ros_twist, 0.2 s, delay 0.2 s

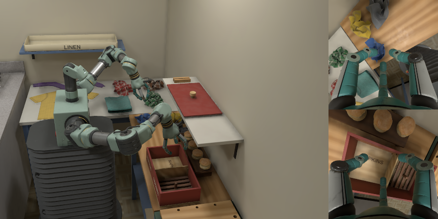R 546 -288 161, 37 -2 -93, -15 -99 -4, 78, tips 0 -47 146, 40 23 147, -40 23 146. L 449 160 232, 37 -4 -93, -11 -99 0, 32, tips 0 24 146, 21 -12 146, -20 -12 146. Base. Camera 127 -1621 1156, 22 85 -49, 97 -22 4

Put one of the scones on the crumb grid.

right_twist: {linear: {x: 0.042, y: -0.037, z: -0.018}, angular: {x: -0.17, y: -0.16, z: 0.43}}
right_gripper: {position: 0.078}
right_thumb: {thumb_x: 0.000, thumb_y: 0.000, thumb_z: 0.000}
right_index: {index_x: 0.000, index_y: 0.000, index_z: 0.000}
right_middle: {middle_x: 0.000, middle_y: 0.000, middle_z: 0.000}
left_twist: {linear: {x: 0.000, y: 0.000, z: 0.000}, angular: {x: 0.00, y: 0.00, z: 0.00}}
left_gripper: {position: 0.032}
left_thumb: {thumb_x: 0.000, thumb_y: 0.000, thumb_z: 0.000}
left_index: {index_x: 0.000, index_y: 0.000, index_z: 0.000}
left_middle: {middle_x: 0.000, middle_y: 0.000, middle_z: 0.000}
cmd_vel: {linear: {x: 0.000, y: 0.000}, angular: {z: 0.00}}
